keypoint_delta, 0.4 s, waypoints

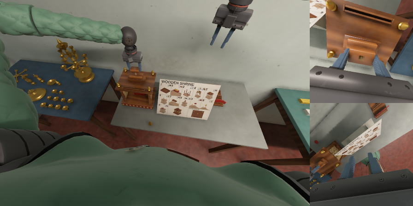R 283 260 468, 0 100 0, 85 0 -52, 36. L -136 487 562, 1 100 0, -99 1 14, 61. Base. Head 9 59. Camera 1590, 0 86 51, 100 0 0

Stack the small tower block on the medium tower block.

R500499499501500500501500500 L500502500510500499490500501 B500500500
